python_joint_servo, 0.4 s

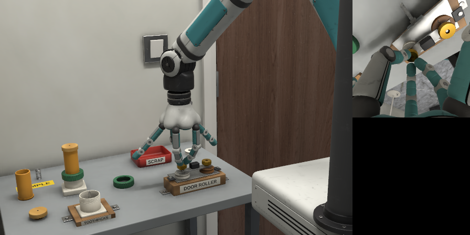R joints -29 21 113 0 47 -152, 483 234 86, 0 0 -100, -100 -1 0, 13, tips 0 -14 146, 113 -37 129, 8 11 146, -9 12 147, -112 -36 130. Torso joints 666. Base. Camera -524 627 499, 90 -34 -27, -36 -93 -3
arm.servo_j([-0.503, 0.364, 1.966, 0.001, 0.814, -2.652])
arm.gripper.move(0.013)
arm.move_thumb(0.000, -0.014, 0.146)
arm.move_index(0.113, -0.037, 0.129)
arm.move_middle(0.008, 0.011, 0.146)
arm.move_ring(-0.009, 0.012, 0.147)
arm.move_little(-0.112, -0.036, 0.130)
torso.move(0.666)
base.move(0.000, 0.000, 0.000)

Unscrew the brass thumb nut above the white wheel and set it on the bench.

arm.servo_j([-0.501, 0.364, 1.968, 0.003, 0.811, -1.813])
arm.move_thumb(0.000, -0.014, 0.147)
arm.move_index(0.113, -0.036, 0.129)
arm.move_middle(0.009, 0.011, 0.146)
arm.move_little(-0.113, -0.037, 0.129)
